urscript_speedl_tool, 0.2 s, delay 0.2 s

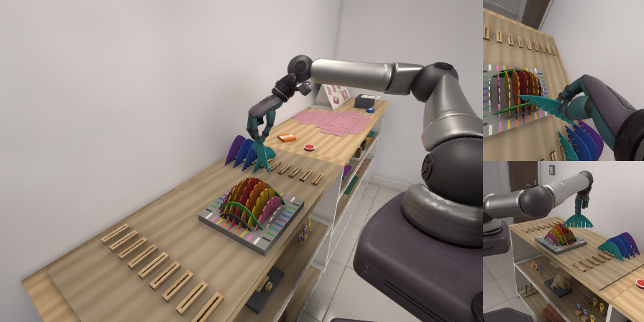R 47 302 707, -7 100 -1, -98 -7 -21, 0, tips 15 41 124, 24 53 126, 6 54 125, -10 43 56, -22 42 51. Base. Camera 524, -2 48 88, 100 5 0

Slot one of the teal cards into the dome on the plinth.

speedl(in_tool([0.128, 0.138, -0.018, 0.00, 0.04, -0.71]), a=5)
rq_move(255)
set_thumb([0.000, 0.000, 0.000])
set_index([0.000, 0.000, 0.000])
set_middle([0.000, 0.000, 0.000])
set_ring([0.000, 0.000, 0.000])
set_little([0.000, 0.000, 0.000])
set_base([0.000, 0.000, 0.00])
